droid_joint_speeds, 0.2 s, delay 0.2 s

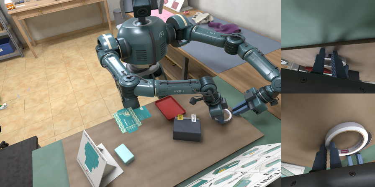R joints 88 2 -90 65 85 -65 9, 563 111 27, 24 34 -91, -82 57 0, 8. L joints 90 27 -104 39 138 -98 -113, 555 203 25, -36 -53 -77, 82 -57 0, 15. Torso joints 254. Base. Camera 925 -386 693, -70 26 -66, 42 90 -9

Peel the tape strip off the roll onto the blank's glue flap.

[0.00, 0.00, 0.00, 0.00, 0.00, 0.00, 0.00, 1.00, 0.01, 0.06, 0.01, 0.17, -0.01, 0.08, 0.09, 0.86, 0.000, 0.000, 0.000, 0.00]
